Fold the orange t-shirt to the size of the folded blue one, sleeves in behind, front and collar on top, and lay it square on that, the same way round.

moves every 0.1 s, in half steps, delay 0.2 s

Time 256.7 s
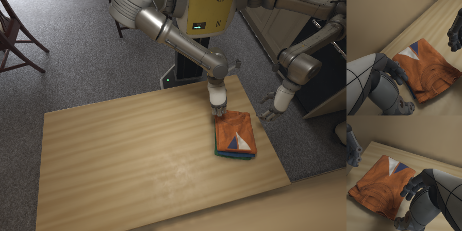C563 R555680354525594522500523403047t513519634i525583635m507583635r489583632e470584382 L602680348481594527521477595048t513481634i525417635m507417636r489417631e678620424

R459452502513500490500 L537452494514500506500
R462454502514498491500 L537452494513500507500
R466458503513498493500 L533456496511502506500e491482494
R472460503508500494500 L525460497510502504500
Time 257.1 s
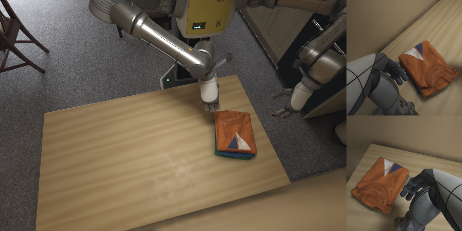C563 R546669354532590531502532405047t513519634i525583635m507583635r489583632e453584388 L610669347476590537522468592048t513481634i525417635m507417636r489417631e678615426

R480466503506500494500 L517466497507500501500
R487472501 L510472499
R493484501 L504482501503500500500
hold
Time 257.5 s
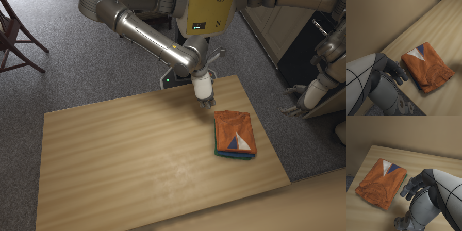C563 R541661354536586536504537407047t513519634i525583635m507583635r489583632e444585392 L615661346473586543524463590048t513481634i525417635m507417636r489417631e677612426

R500498503
hold
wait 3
R500500503
hold
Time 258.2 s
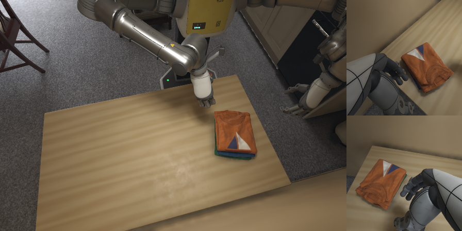C563 R540660354535586537504538407047t513519634i525583635m507583635r489583632e443585393 L615660346473586544524462589048t513481634i525417635m507417636r489417631e677611426

R500498503
R500498503
hold
R499498504t499497500i500503500m500503500r500503500 L501498504t499504500i500497501m500496500r500496500
R497496508t499493500i500507500m500507500r500507500 L504496507499500499500t499507500i500493501m500493500r500492500
R496492513499502501500t498490500i500510500m500509500r500510500 L506492511t498510500i500491500m500490500r500490500
R494490517t498489500i500511500m500510500r500511500 L506490514499500499500t498511500i500490500m500489500r500490500
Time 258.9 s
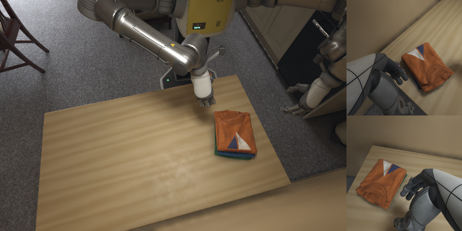C563 R540660355535586537504538407051t513518634i525584635m507585636r489585632e443585393 L616660347473586544524462589052t513483634i525415636m507415636r489415631e677611426

R493490518500500503500t498489500i500511500m500510500r500511500 L506490517497498497500t498511500i500489500m500489500r500490500
R493490518500500503500t498489500i500510500m500511500r500510500 L509490517t498511500i500489500m500489500r500489500
R494490520497500503500t498490499i500510500m500511500r500510499 L510490518499500499500t498510500i500490500m500490500r500489500
R493490521497500503500t498490499i500507501m500511500r500510499e500486508 L509490520497500497500t498510499i499493500m500490499r500489500
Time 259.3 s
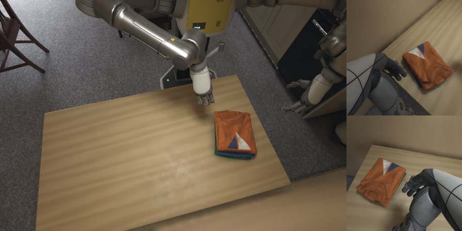C563 R539658358534587536503537407078t511504634i525599635m507598636r489599632e442584394 L617658349474587542522463590079t511497634i525401636m507401636r489401631e679610429

R493490521t499491499i500505501m500509500r500509500e501484510 L510488521t499508499i499495500m500492500r500492500
R493488521497500503500i500505499r500506500e499490507 L510488521497500500500i500495499
R493488521i500504499e499492507 L510488518496500499500r500498500
R493490521499502504500e499492507 L510490518497500497500m500499500
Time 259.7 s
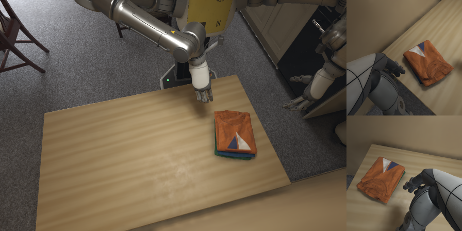C563 R538656362533588534502536407103t509490633i525609636m507611636r489612631e441580397 L620656353475588541521464591104t509509633i525390636m507389635r488388631e681608433

R493490521e499492507 L510490518
R492488520499500501500 L510488518499498499500
R492490520497500503500 L509488517497498497500
R493492518 L506490517497500497500
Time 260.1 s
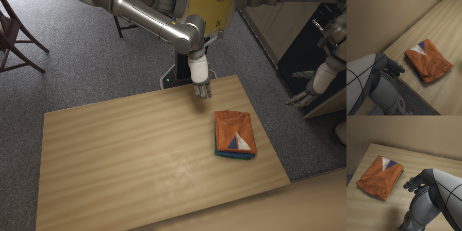C563 R536654366532589533500534406104t509490633i525612635m507612636r489613631e440578400 L622654357476589539521466592104t509510633i525388635m507387636r488387631e683607438

R496492516500500503500 L506492514
R496494513500500503500 L506494511499500499500
R496496510 L504494510
R497496506
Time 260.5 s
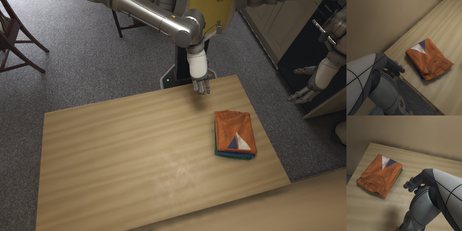C563 R535652370530590532499533406104t509490633i525612635m507612636r489613631e439576402 L624652360477590537520467592104t509510633i525388635m507387636r488387631e685606441

hold
hold
hold
hold
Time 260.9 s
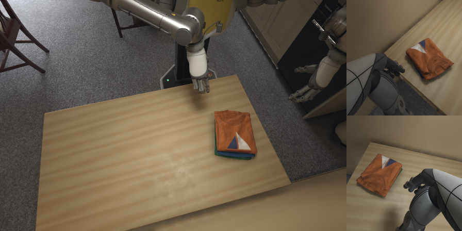C563 R535652370529590531499533406104t509490633i525612635m507612636r489613631e438576402 L625652360478590537520467592104t509510633i525388635m507387636r488387631e686606443

hold
L499498501
hold
hold
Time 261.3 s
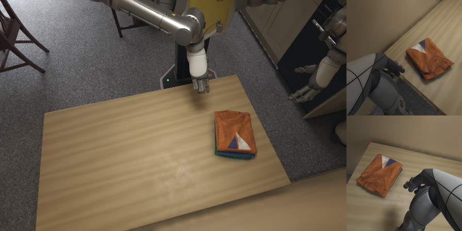C563 R535652370529590532499533406104t509490633i525612635m507612636r489613631e438576402 L625652360478590537520467592104t509510633i525388635m507387636r488387631e686606443

hold
hold
hold
hold
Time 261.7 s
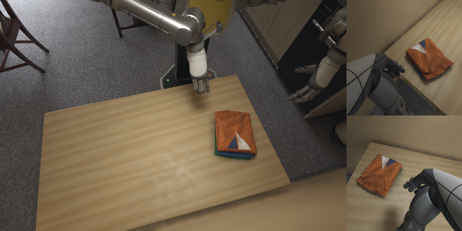C563 R535652370529590532499533406104t509490633i525612635m507612636r489613631e438576402 L625652360478590537520467592104t509510633i525388635m507387636r488387631e686606442

done
